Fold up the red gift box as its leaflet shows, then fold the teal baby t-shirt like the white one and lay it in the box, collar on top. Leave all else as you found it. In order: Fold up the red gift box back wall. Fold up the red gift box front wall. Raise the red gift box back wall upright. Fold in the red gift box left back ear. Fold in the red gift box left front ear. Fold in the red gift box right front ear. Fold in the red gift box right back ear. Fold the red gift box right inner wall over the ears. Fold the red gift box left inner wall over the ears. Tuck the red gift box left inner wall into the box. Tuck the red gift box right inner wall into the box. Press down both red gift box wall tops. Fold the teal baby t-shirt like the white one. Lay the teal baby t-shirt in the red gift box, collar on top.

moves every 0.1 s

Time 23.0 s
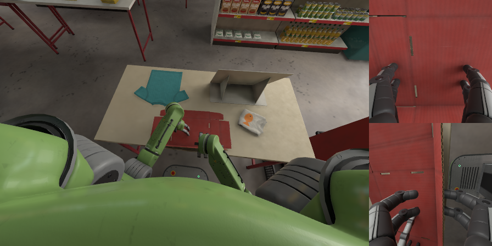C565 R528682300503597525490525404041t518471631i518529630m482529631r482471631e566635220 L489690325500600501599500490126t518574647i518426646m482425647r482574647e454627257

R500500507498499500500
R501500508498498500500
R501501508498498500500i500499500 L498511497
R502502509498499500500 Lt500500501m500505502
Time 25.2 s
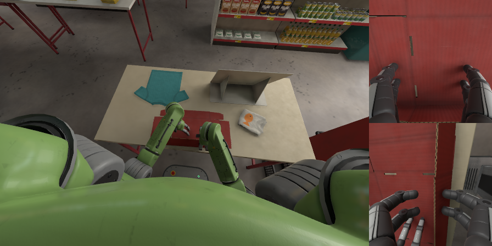C565 R530684309501598518493518402042t518471631i518529630m482529631r482471631e558638228 L489690325500600500599500490126t518574647i518426647m482426647r482574647e455627257

R502496488
R501498488
R500500489
R499502490m500498499 Li500503501m500506502r500493502
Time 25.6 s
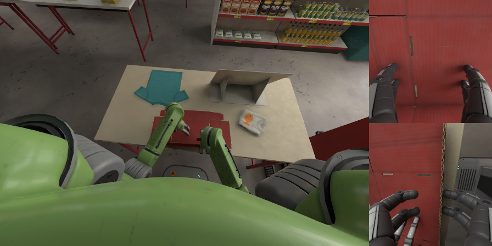C565 R530683304501598520494520402042t518471631i518529630m482528631r482471631e561636223 L489690325500600501599500490126t518574647i518426647m482426646r482574647e455627257

R500502494
hold
Ri500501500m500499499
Ri500501500 Lr500493502
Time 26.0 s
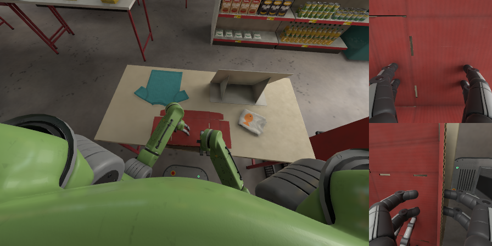C565 R530683302501598520494520402042t518471631i518529630m482528631r482471631e562636222 L489690325500600501599500490126t518574647i518426646m482426646r482574646e455627256

Ri500500501m500500499
Ri500499500
Ri500499500 Lm500506503
hold
R499501502 Lt500499500r500493503
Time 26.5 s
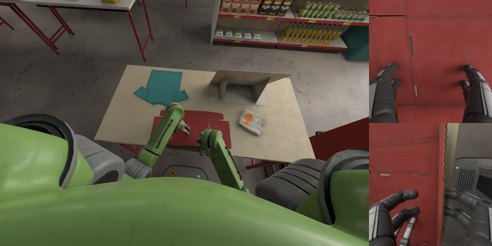C565 R530683302501598520494520402042t518471631i518529631m482529630r482471631e562636222 L489690325500600501599500490126t518574647i518426646m482426647r482574646e455627256

Lm500507503
hold
hold
R499500506
R498500511499500500500 Li500503502
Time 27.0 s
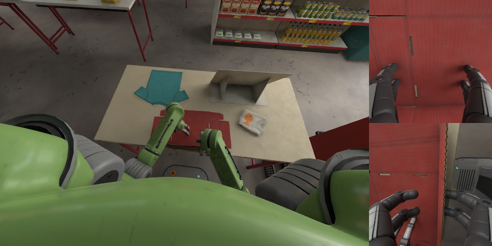C565 R530683303501598520494520402043t518471631i518530631m482529630r482471631e561636223 L489690325500600501599500490126t518574646i518426646m482426647r482574646e455627257

R499500514498500500500m500499500
R500501514497500500500
R500502514497500500500i500498499 Lm500507502
R500503514497500500500
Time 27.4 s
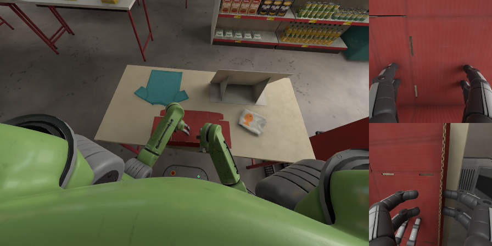C565 R530683307501599516495516401043t518471631i518531631m482530630r482471631e558637228 L489690325500600501599500490126t518574646i518426647m482426647r482574646e455627257

R500505514m500498500 Lm500507502r500493503
R500506514498500500500
R500507514497500500500i500496499m500497500 Li500503501
R500508513
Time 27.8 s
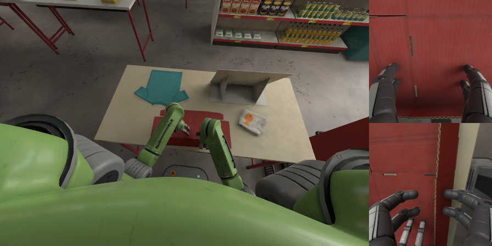C565 R530685312501599512495512401044t518471631i518531631m482531631r482471631e555638234 L489690326500600501599500490126t518574646i518426647m482426646r482574647e455627257

R500508512498501500500i500495499m500496500
R501509510498501500500 Li500504501
R501511510498500500500i500494500m500494500 Li500504501
R501512510i500493500 L498512497i500504501m500507503
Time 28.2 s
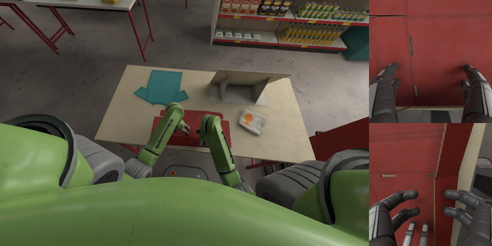C565 R530687314500600508494508401045t518471631i518532629m482532629r482471631e554639238 L489690326500600501599500490126t519574646i518426647m482426646r482574647e455628257

R501512510500500499500i500492501m500493501 L499513497i500504501
R501512509i500492502m500492502 Lt500499501i500504501
hold
Ri500491503m500491503 Lm500508503
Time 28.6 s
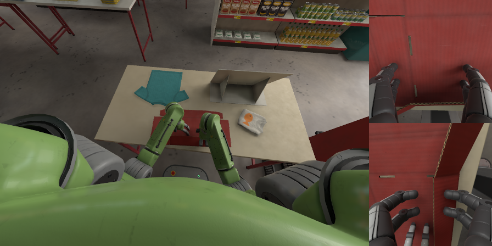C565 R530688316500600507495507400045t518471631i518532628m482532629r482471631e553639241 L489690327501600501599500490126t519573647i518426646m482425646r482574647e455628258

hold
Ri500490503m500490503 Lm500509503
Ri500490503m500490503
R501507505i500490503m500490503
R500503503504500500500i500490503m500490503 Lt499500500i500504502
R500499500505500499500m500490502 Lr500494502
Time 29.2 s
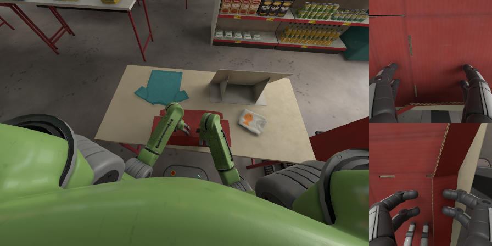C565 R530687315500600508495508400042t518471631i518529631m482530631r482471631e553639239 L489690327501600501599500490126t519574647i518426646m482425646r482574647e455628258

R500496497505501499500i500491501 Lt499500499m500510504
R500495494505501499500 L498512497
R500494492504500500500i500495499m500494499 L498511497
R499494490504500500500i500498499m500497498 Li500504502
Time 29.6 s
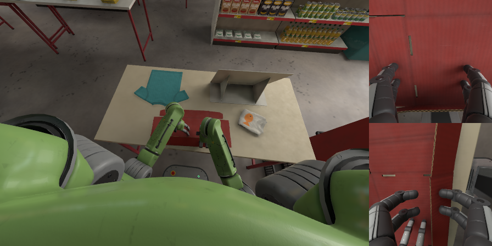C565 R530685311501599513494513401036t518471631i518523633m482524633r482471631e556638233 L489690325500600501599500490126t518574646i518426647m482426647r482575646e455627257

R499495489504500500500i500500499m500499498
R499497487503500500500i500502499m500501498
R499499487503500500500i500503499m500502499
R499501488i500504499m500503499 Lt499499501r500492502
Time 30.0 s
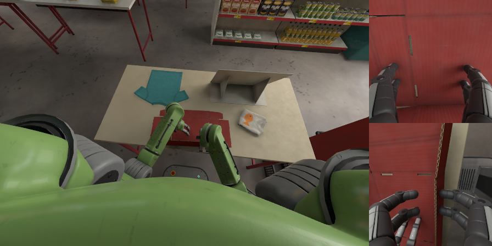C565 R530683306501598518494518402037t518471631i518524631m482524631r482471631e559637226 L489690325500600501599500490126t518574646i518426647m482426647r482575646e455627257

R499502489502500500500i500504499m500504499
R499502491i500504500 Li500504501r500492503
R500503493m500503500 Lt500499501
R500502496
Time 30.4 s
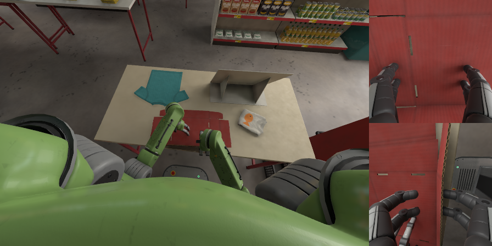C565 R529684302501598520494520402042t518471631i518529631m482528630r482471631e562636222 L489690325500600501599500490126t518574646i518426647m482426647r482574646e455627256

hold
Li500503501
hold
hold
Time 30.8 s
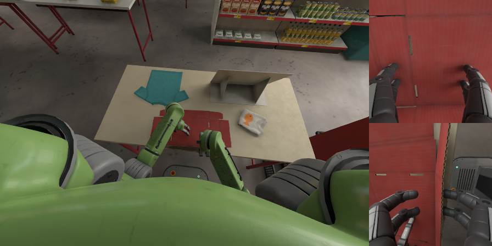C565 R530684301501598520494520402042t518471631i518529631m482529630r482471631e563636221 L489690325500600501599500490126t518574647i518426646m482426647r482574646e455627256

R499488499498500500500
R498476500496499500500 Lr500492503
R498474510495499500500
R498481522493499500500
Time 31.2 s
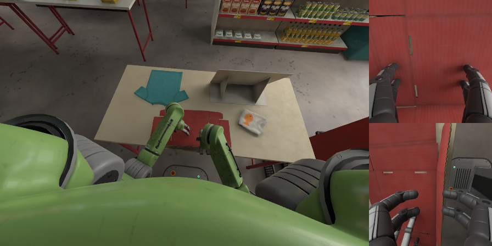C565 R529676303501599515495515401042t518471631i518529631m482529630r482471631e560635225 L489690326500600501599500490126t518574647i518426646m482426647r482574646e455627257

R498490530493500500500
R498497534493500500500
R499502535493500500500
R499502535494500500500 Lt500498500
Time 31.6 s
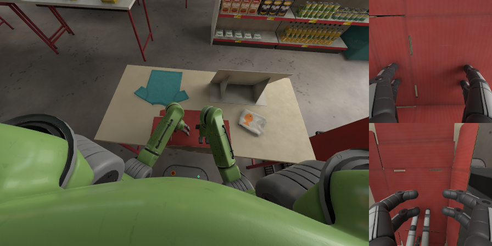C565 R529674316500600504495504400042t518471631i518529631m482529630r482471631e552635242 L489690325500600501599500490126t518574647i518426646m482426647r482574646e455627256

R499502535494500500500 Li500502501m500510502
R498503534495500500500
R498503534495500500500 Li500502502m500510503
R499504534495500500500 L499510496
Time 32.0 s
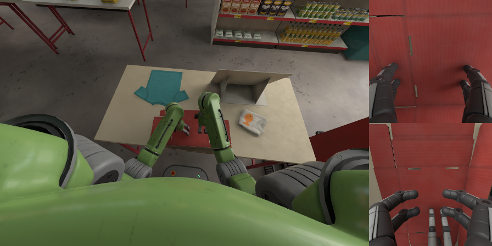C565 R528676330500600496496496400042t518471631i518529631m482529630r482471631e548632258 L489690325500600501599500490126t518574646i518426647m482426646r482574646e455627256

R499505534496500501500
R499506533498500501500 Li500503501
R499507532498501500500 L499511496
R499508532498500500500 Lr500492504
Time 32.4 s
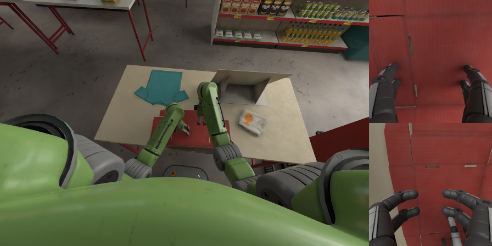C565 R527678343500600491495491401042t518471631i518529631m482529630r482471631e545629273 L489690325500600501599500490126t518574646i518426647m482426646r482574647e455627256

R499510532498500500500 Lt501499501
R500512531499500500500 Lm500509504
R500515530499500500500 Lt500498502r500492503
R501518527499500500500
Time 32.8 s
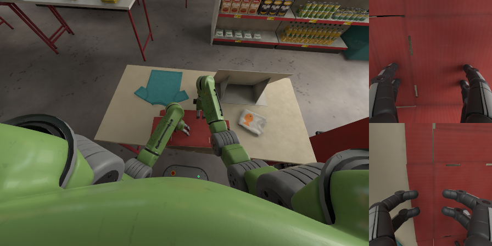C565 R527684355500599487496487401042t518471631i518529631m482529630r482471631e543626286 L489690325500600500599500490126t519574647i518426647m482426647r482573648e455627256

R501523522 Lt500498501r500493502
R500526516500500501500 L498511496
R500519508 L498510496m500509503
Lt500499500i500504501r500493502
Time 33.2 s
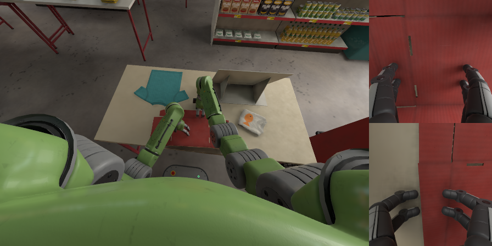C565 R527692361499599486496486401042t518471631i518529631m482529630r482471631e542623294 L489690325500600500599500490126t519574647i518426647m482426647r482574647e455627256

Lr500493502
hold
Lm500508503
Li500503501
hold
R500500499 L499511496
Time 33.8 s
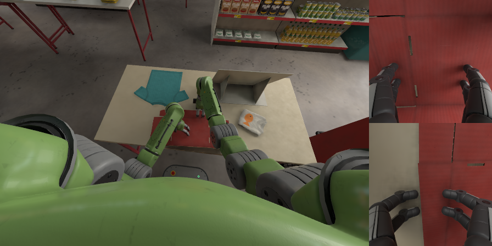C565 R527692361499599487496487401042t518471631i518529631m482529630r482471631e542624294 L489690325500600500599500490126t519574647i518426646m482426647r482574647e455627256

Lt499499500
Lm500508502
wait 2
Lm500508503
R500501500
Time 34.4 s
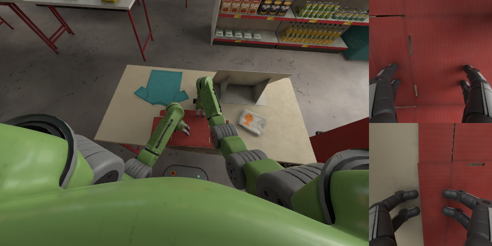C565 R527692361499599487496487401042t518471631i518529631m482529630r482471631e542624294 L489690325500600500599500489126t518574646i518426646m482426646r482574646e455627256

R500502500
R500503499
hold
R500502500 Lr500494502
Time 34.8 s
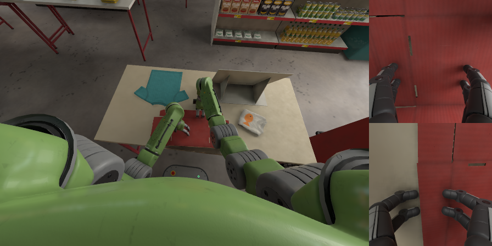C565 R527693361499599487496487401042t518471631i518529631m482529630r482471631e542624294 L489690325500600500599500490126t518574646i518426646m482426646r482574647e455627256

R500502500 Lt500499501
R500502500
R500502499 Lt500498501r500494503
hold
Li500504502
Rt500499500 Lm500507504
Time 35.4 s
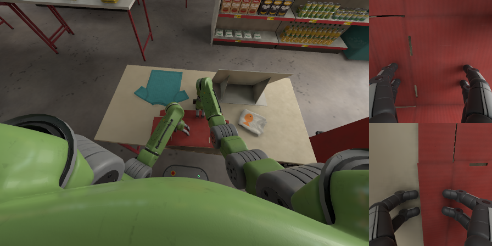C565 R527693361499599487496487401042t518471630i518529631m482529630r482471630e542624294 L489690325500600500599500489126t518574647i518426646m482426646r482574647e455627256

hold
Lr500494502
R500501498t500499501 L498510496
R500502497r500499501 Lm500507502
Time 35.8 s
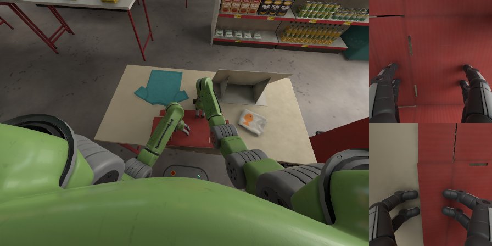C565 R527693361499599487496487401043t518471630i518529631m482529630r482471630e542624293 L489690325500600500599500489126t518574647i518426647m482426648r482573647e455627256

R500502496
R500502496
R500502496 Lm500507502r500494502
R500502496t500500501
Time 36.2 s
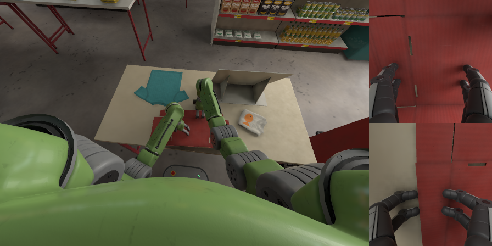C565 R527693360499599488496488401043t518470631i518529631m482529630r482470631e542625292 L489690325500600500599500489126t518574647i518426647m482426647r482574647e455627256

R500502495 Lm500507502
Lm500507502r500494502
R500503495t500501500r500501500 Lt500499501
R500503494t500502500
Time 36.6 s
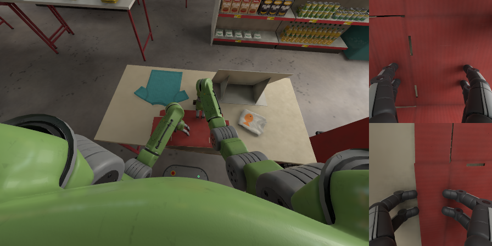C565 R527693359499599488496488401044t518469631i518529631m482529630r482469631e542625291 L489690325500600501599500489126t518574647i518426647m482426646r482574646e455627256

R500503494r500502500
R500503494i500495498m500496499r500506498 Lt500498500
R499503493t500503499i500494498m500494499r500507498 Li500503501
L499510497
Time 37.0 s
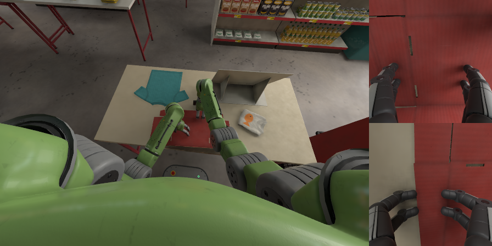C565 R528693358499599488496488401041t518469631i518526630m482526630r482469631e542626290 L489690324500600501599500489126t518574646i518426647m482426646r482574646e454627255

R500500500500500500500
hold
Rt500504499i500498500r500508498
Rt500505498i500496499m500496499r500509498
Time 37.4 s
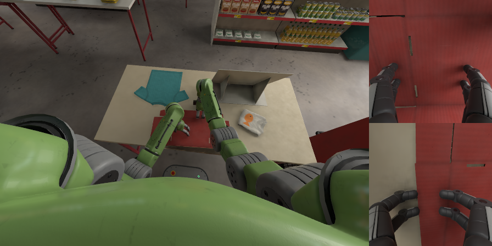C565 R528693359500599488495488401037t518470631i518523629m482523629r482471631e542626291 L489690325500600500599500489126t518574646i518426647m482426646r482574646e455627256

Rt500506498i500495499m500495499r500510497 Lt500498501
Rt500506498i500494499m500494499r500511497
Rt500507498i500494498m500494498r500512496 Li500504501
Rt500505499i500498500m500499500r500509498 Lt500497502m500506503
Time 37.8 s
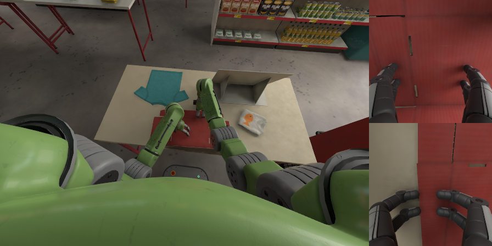C565 R528693359500599489495489401027t518474630i518517628m482517628r482474630e542625291 L489690324500600500599500489126t518574646i518426646m482426646r482574646e454627255

R499499496499500500500t500503499i500502501m500502501r500507498
R498497496498500501500t500501500i500504502m500504502r500505499 L499509497
R498496496497500501500i500504502m500504502r500504499 Lt501497501
R498495497497500500500t500501499m500503501
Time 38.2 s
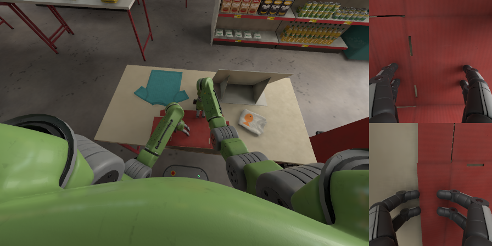C565 R528692359499599487495487401030t518473631i518519629m482520629r482473632e542625292 L489690324500600500599500488126t518574647i518426646m482426647r482573647e454627255

R499495497497500500500t500501499i500502501r500504498
R499494497497499500500t500501499m500502500
R499494497497499501500t500501500i500505501m500504501r500503499 Lt501498501
R499494498497499500500t500497501i500508501m500508501r500499499 Lm500507502r500495502
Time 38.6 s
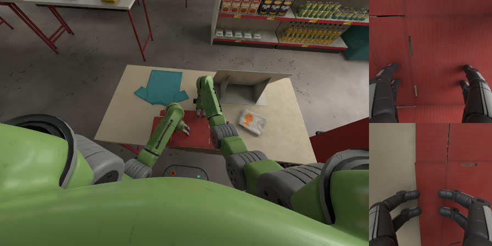C565 R527689358499598483496483402032t518474630i518522630m482522630r482475630e542623293 L489690324500600500599500488126t518574647i518426646m482426647r482573647e455627255

R500495499497500500500r500496500 Lt501498500i500503502
Rt500497500i500505500r500496500
Lt501498500
hold
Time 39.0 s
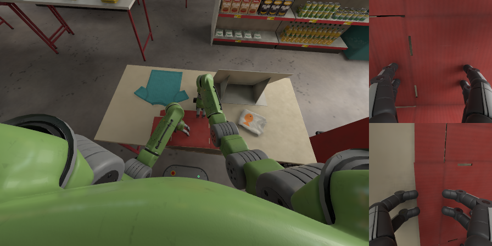C565 R527688358499598480496480402042t518471631i518529631m482529631r482471630e542622295 L489690325500600500599500488126t519574646i518426647m482426646r482574647e455627256

R500500501499500500500 L499505497500499500500
R501500502498500500500 L499499497500498500500t500499501
R501499503497500500500 L500492496500497500500r500495502
R501499503497501500500 L501486495500496500500i500503501r500496502
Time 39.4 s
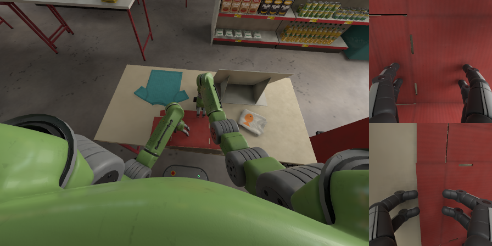C565 R528688358499597477496477403043t518471631i518529631m482529631r482471631e542620296 L489688323500600500600500491126t519573647i518428648m482431648r482570648e454626254

R502498502498501500500 L502483494500497500500t500501500i500499500m500498500r500501500
R502499501498501500500 L503482493500497500500i500498499m500495499r500504499
R502499501497500500500 L505484491m500495498r500504498
R502500501497500500500 L505486489i500498499
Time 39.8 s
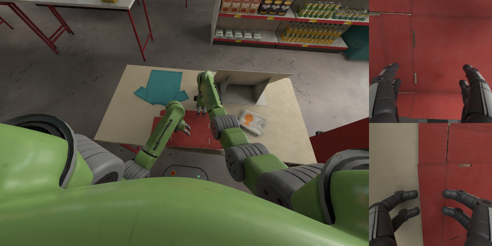C565 R528688360499596473495473404043t518471631i518529631m482529631r482471631e542617300 L490681320500600501600500494126t519574647i518427647m482427647r482573647e453624253

R502500501497500500500 L506488488i500499499
R502500502497501501500 L506489487
R502499501497501501500 L507490486m500499500
R502499500497500500500 L507492485
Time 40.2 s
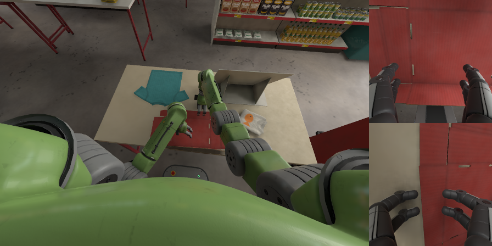C565 R529688360498595468494468405043t518471631i518529631m482529631r482471631e542614304 L493677315500600501600500494126t519574647i518426647m482426647r482574647e452622250

R502500500497500500500 L507493485
R502500500498500500500 L507495484
R502501500498500500500 L507497483
R502502500497500500500 L507499483
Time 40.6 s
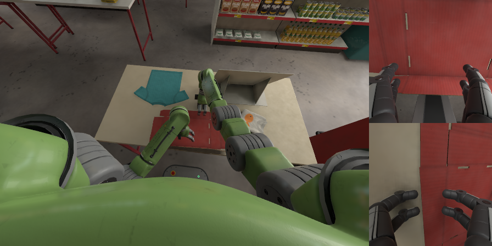C565 R530689360498594465494465407043t518471631i518529631m482529631r482471631e542611308 L496675309500600501600500494126t519574647i518426646m482426647r482574647e450620248

R502502500497500500500 L507499483
R502502499497500500500 L506500483
R502503499497500500500 L506501482e493488495
R502502499497500501500e499472518 L506502482e493483495
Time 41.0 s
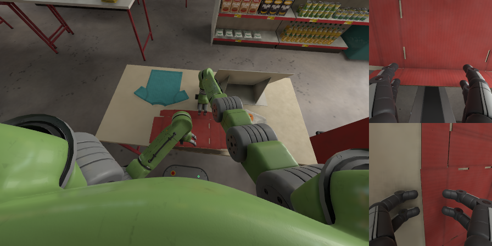C565 R531689361498592460494460408043t518471630i518529631m482529631r482471631e542604313 L499674302500600500600500494126t519574647i518426646m482426647r482574647e447617245

R501501497e499475515 L504501486e495486497
Re500485507 Le498494499
hold
hold
hold
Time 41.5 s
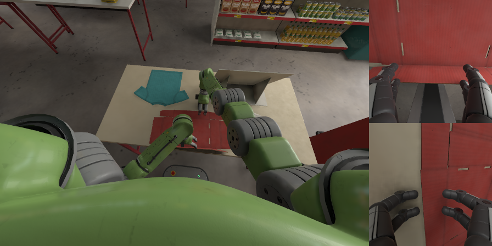C565 R531690361497591460494460409042t518471630i518529631m482529631r482471631e542597318 L499675300500600500600500494126t519574647i518426646m482426647r482574647e445614245

hold
L500500499
L500500498
Rt500499501
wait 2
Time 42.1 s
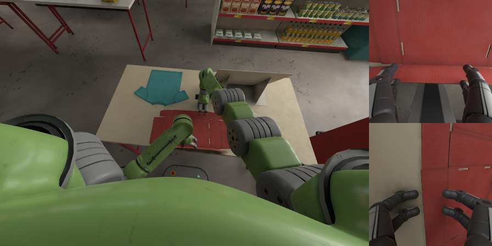C565 R531690361497592460494460409042t518472631i518529631m482529631r482471631e542597318 L499675300500600500600500494126t519574647i518426646m482426647r482574647e445614245

R501499497 L501501496496500500500e503495503
R501498498499500500500e500503497 L502502493493500500500e506491505
Re500504497 L501502493492500500500
Rt500499500 L501503494494500500500
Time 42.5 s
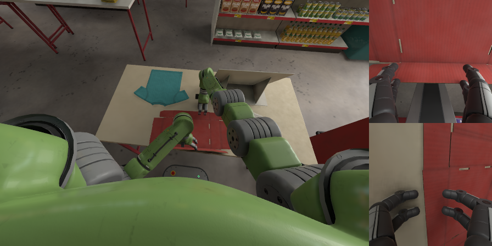C565 R531689361497591459494459409042t518471631i518529631m482529631r482471631e542598317 L499676297500600491600500494126t519574647i518426646m482426647r482574647e447611246

L500503495495500500500
L500504494496500500500
L500504494496500500500
L500505494496500501500m500501500
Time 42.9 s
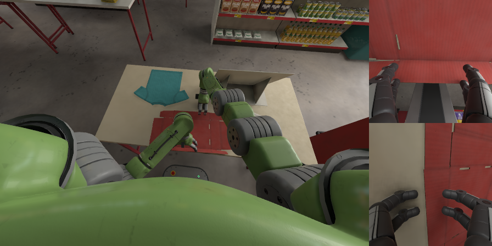C565 R531689361497591459494459409043t518470631i518529631m482529631r482471631e542598317 L500677295499599485600500494126t519574647i518426646m482425646r482574647e448611247

L500504494496500500500
L500505494496500500500
L499505495496500500500m500501500
L499505495497500500500
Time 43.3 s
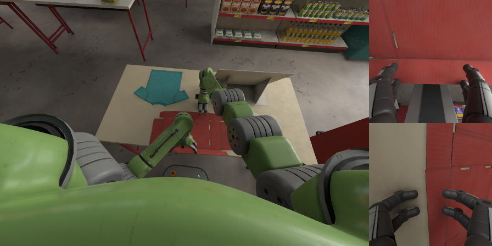C565 R531689361497591459494459409043t518470631i518529631m482529631r482471631e542598317 L499679293499598480600500494126t519574647i518426646m482426646r482574646e449611248

L500504495498500500500
L500504495
Rt500500499 L500503497499500500500
L500501498m500501501
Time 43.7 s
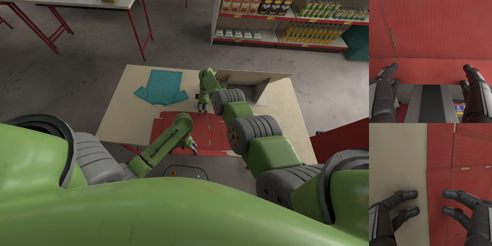C565 R531689361497591459494459409043t518471630i518529631m482529631r482471631e542598317 L499681292499597478600500494126t519574647i518426646m482426646r482574646e449611248

hold
hold
hold
R500499497t500500501e500509495 L500501498499500500500
R500499495e501516491 L500502497498500500500
